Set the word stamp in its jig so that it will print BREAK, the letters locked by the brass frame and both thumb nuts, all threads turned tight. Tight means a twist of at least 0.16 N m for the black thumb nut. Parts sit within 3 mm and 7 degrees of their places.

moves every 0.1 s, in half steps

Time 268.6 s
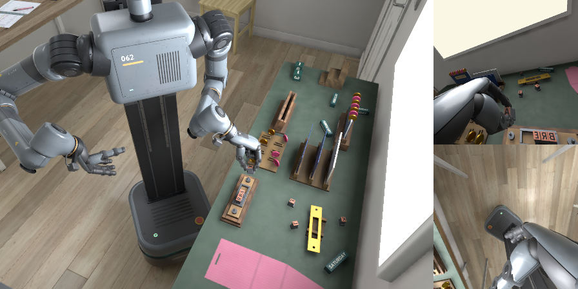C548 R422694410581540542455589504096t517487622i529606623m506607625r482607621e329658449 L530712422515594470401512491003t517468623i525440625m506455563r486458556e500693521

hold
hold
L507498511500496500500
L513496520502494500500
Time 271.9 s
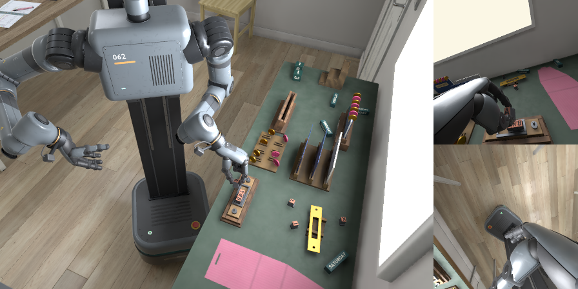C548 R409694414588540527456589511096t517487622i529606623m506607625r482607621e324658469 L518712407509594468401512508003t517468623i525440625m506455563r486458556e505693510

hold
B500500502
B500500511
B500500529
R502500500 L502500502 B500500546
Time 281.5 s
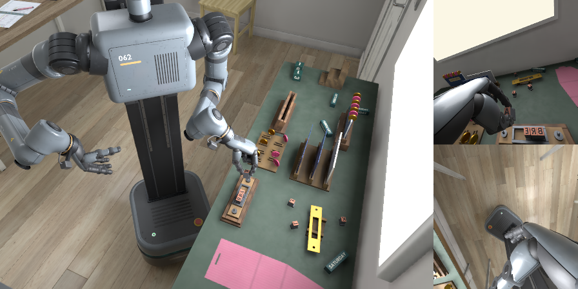C548 R420695411583540540455589505096t517487622i529606623m506607625r482607621e327658455 L528712419513594469401512494003t517468623i525440625m506455563r486458556e500693518

B500500532
B500500512
R496500501 L498498498
hold
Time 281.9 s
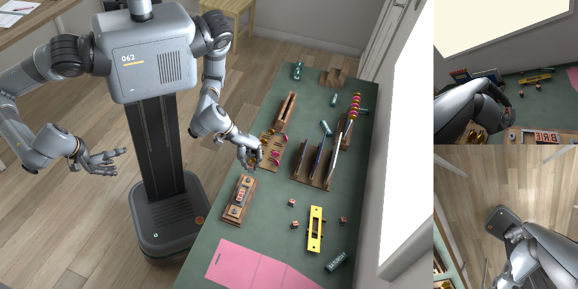C548 R423695410581540543455589503096t517487622i529606623m506607625r482607621e329658448 L531712423515594470401512490003t517468623i525440625m506455563r486458556e498693521

hold
hold
hold
hold
L500500502
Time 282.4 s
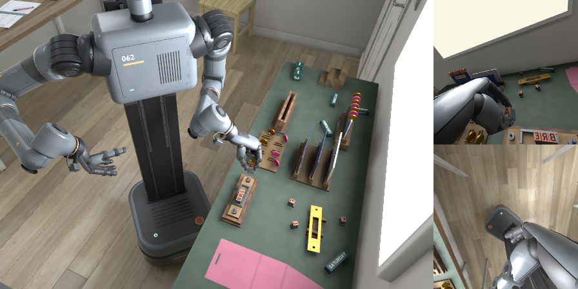C548 R423695410581540543455589503096t517487622i529606623m506607625r482607621e329658448 L530712422514594470401512490003t517468623i525440625m506455563r486458556e498693521

L506498509500496500500
L513496520502494500500
L516498523502494500500
L514504524500492500500
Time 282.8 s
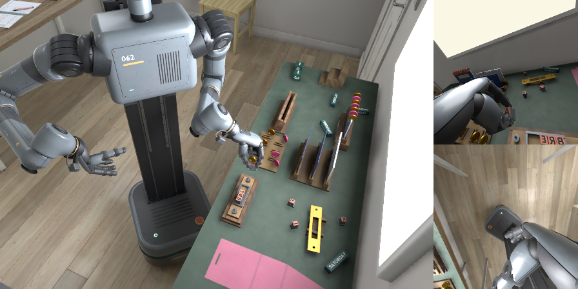C548 R423695410581540543455589503096t517487622i529606623m506607625r482607621e329658448 L533711426516594471402512487003t517468623i525440625m506455563r486458556e497692523

L507504515
hold
hold
B500500498
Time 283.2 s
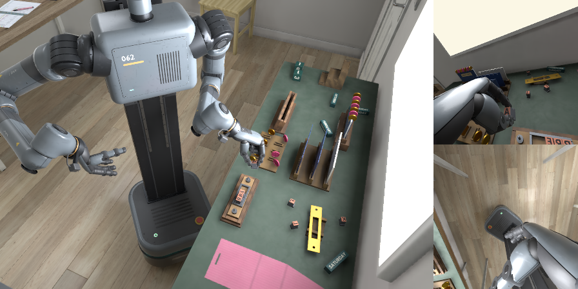C548 R423695410581540543455589503096t517487622i529606623m506607625r482607621e329658448 L534712427516594471402512485003t517468623i525440625m506455563r486458556e497692524

B500500488
B500500471
R498500500 B500500454
L498498498 B500500448
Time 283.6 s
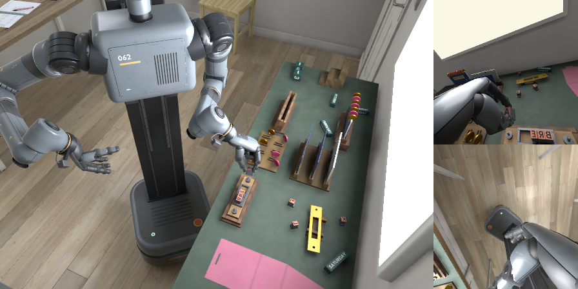C548 R415695412585540535455589508096t517487622i529606623m506607625r482607621e327658457 L528712419513594470401512494003t517468623i525440625m506455563r486458556e499692520

B500500453
L500500500 B500500468
hold
L504502501
